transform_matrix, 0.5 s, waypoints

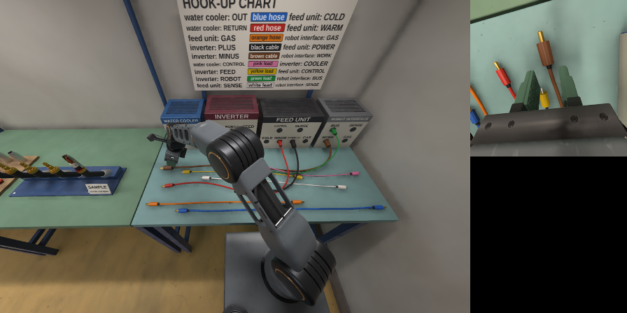R 478 439 67, 2 39 -92, 100 -5 0, 32. Base. Camera 17 164 628, 65 -2 -76, -3 -100 0
matrix: 0.045 0.999 0.024 0.478 0.917 -0.051 0.395 0.439 0.396 0.004 -0.918 0.067; gripper: 0.032
base: 0.000 0.000 0.000

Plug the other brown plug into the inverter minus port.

matrix: -0.035 0.999 -0.012 0.478 0.917 0.037 0.398 0.469 0.398 0.002 -0.917 0.056
